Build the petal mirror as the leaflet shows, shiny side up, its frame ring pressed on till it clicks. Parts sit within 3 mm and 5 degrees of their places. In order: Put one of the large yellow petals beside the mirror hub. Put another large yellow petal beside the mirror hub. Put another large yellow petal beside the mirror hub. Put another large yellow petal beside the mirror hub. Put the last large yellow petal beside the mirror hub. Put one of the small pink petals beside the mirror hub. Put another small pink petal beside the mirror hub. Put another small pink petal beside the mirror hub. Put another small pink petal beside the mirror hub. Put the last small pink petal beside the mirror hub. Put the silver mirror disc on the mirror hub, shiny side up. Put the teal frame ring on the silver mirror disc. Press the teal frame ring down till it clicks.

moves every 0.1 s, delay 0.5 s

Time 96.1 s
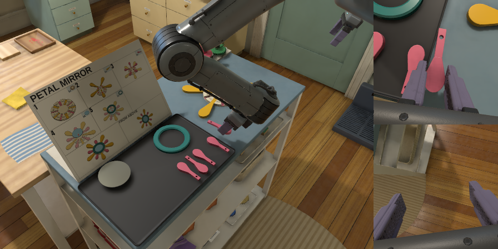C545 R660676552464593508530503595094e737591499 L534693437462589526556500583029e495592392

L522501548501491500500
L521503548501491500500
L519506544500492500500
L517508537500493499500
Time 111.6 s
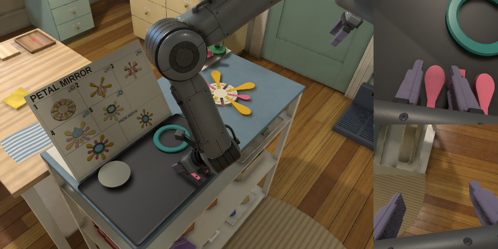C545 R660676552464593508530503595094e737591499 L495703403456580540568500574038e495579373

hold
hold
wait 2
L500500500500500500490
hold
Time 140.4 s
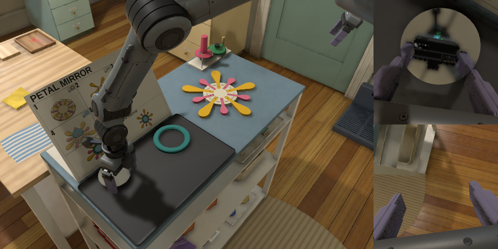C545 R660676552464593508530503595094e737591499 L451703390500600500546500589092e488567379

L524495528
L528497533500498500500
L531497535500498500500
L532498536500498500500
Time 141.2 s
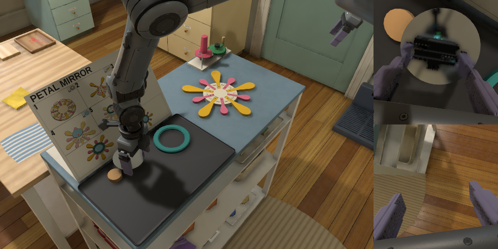C545 R660676552464593508530503595094e737591499 L462697402500600500543500590092e486559378

L533500537500498500500e500517513
L532500537500497500500
L531500537
L532501535500498500500
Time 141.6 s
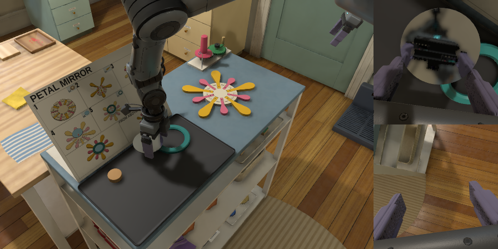C545 R660676552464593508530503595094e737591499 L478696420500600500540500592092e486563380

L532500536500498500500
L532500537500498500500
L532500537500498500500
L532500536500498500500
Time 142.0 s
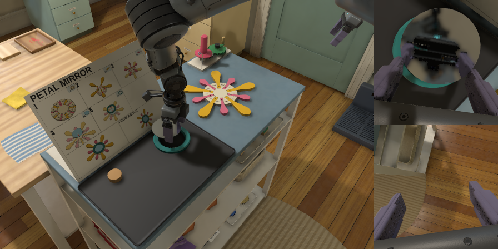C545 R660676552464593508530503595094e737591499 L492696436500600500536500593092e487571386

L532500536500497500500
L532500537
L532500537500498500500
L532500536500498500500
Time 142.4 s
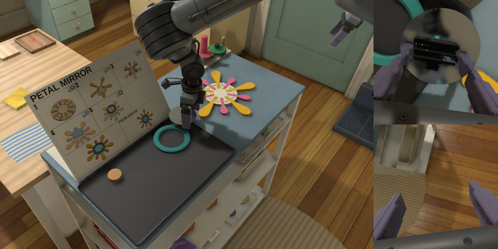C545 R660676552464593508530503595094e737591499 L507696452500600500534500594092e489582394

L531501535500498500500
L528502532500498500500
L525502529500498500500
L521502524
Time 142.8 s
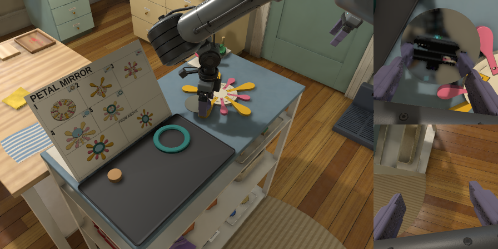C545 R660676552464593508530503595094e737591499 L521696468500600500530500595092e494594407

L517503518500499500500
L511504512
L507505508
hold
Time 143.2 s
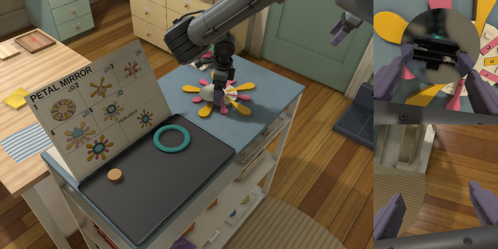C545 R660676553464593508530503595094e737591499 L535697484500600500527500596092e502602422

L501501501501499500500
hold
L500500500500500500500
hold
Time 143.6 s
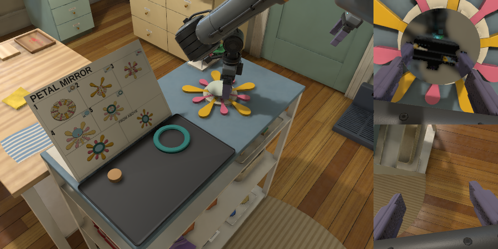C545 R660676553464593508530503595094e737591499 L542698492500600500526500597092e508606430

L500500500
L500504499499500496500
L500508500498500492500
L500508500
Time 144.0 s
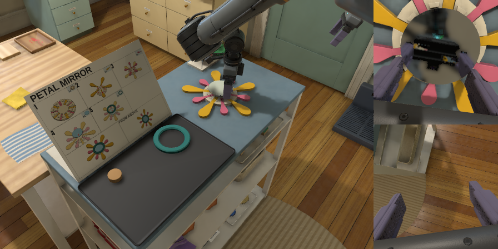C545 R660676552464593508530503595094e737591499 L543699493500600501525499597092e509606431

L501506500
L501505500
L500503500500500500510
hold
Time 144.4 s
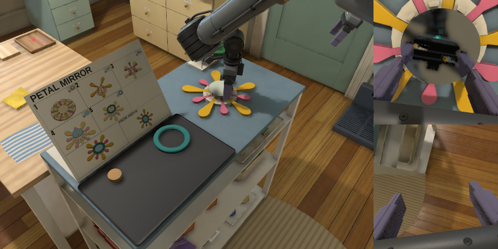C545 R660676552464593508530503595094e737591499 L543700493503600500525500597092e509606431

L500501500
hold
hold
hold
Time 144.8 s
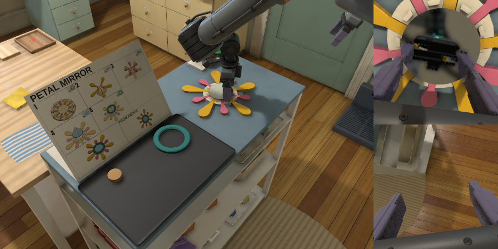C545 R661676552464593508530503595094e737591499 L544703493507600499525500597092e510607431

hold
hold
L498490498500501501460
L494482493501502503460
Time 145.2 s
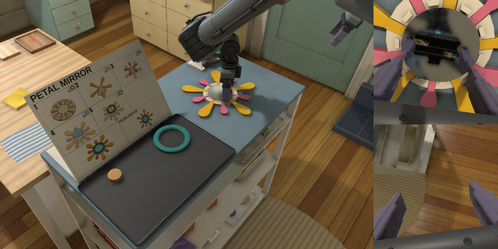C545 R660676553464593508530503595094e737591499 L544703493507600498525500597094e510607431

L483484483502504507460
L474491470503508511500
L469495464505510514460
L467497462506510515464
L466499462506510514500
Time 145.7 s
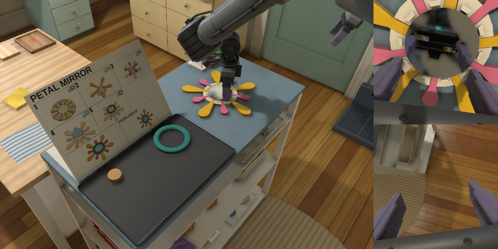C545 R661676552464593508530503595094e737591499 L543701493507600498526500597094e509607431

L467499464506510513500
L470499467507509513500
L473499469507508512500
L475499470506508510500
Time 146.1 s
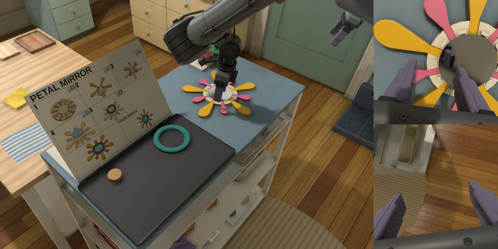C545 R660676552464593508530503595094e737591499 L531696480488599505538499593054e501601420

L475499472507508509500
L475499474508508510500
L475499473508508510500
L475500473508508510500
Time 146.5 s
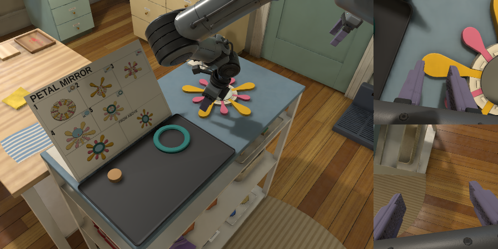C545 R660676552464593508530503595094e737591499 L517696464470594517551500586034e492590402

L478500478507507508500
L486501486505505506500
L493501494
hold
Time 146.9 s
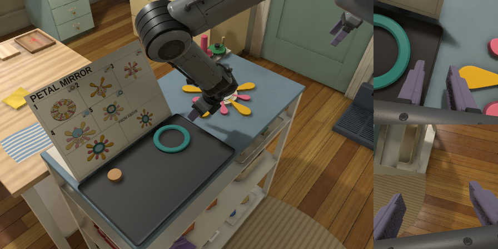C545 R660676552464593508530503595094e737591499 L507695453461588529559500581034e489580392

L499500500501500500500
hold
hold
L497504504
